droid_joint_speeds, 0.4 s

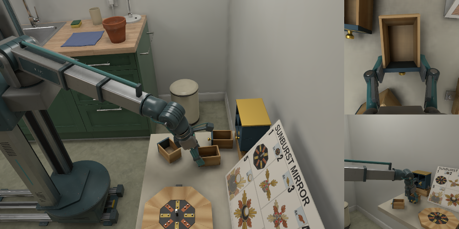R joints 28 82 152 152 13 -64 -37, 802 -348 853, 37 3 -93, 8 -100 0, 57. Torso joints 683. Camera 788 -1045 1619, -8 78 -62, 100 3 -9

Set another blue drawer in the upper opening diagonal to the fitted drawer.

[-0.03, 0.20, -0.005, -0.005, -0.04, -0.19, 0.11, 0.52, 0.000]
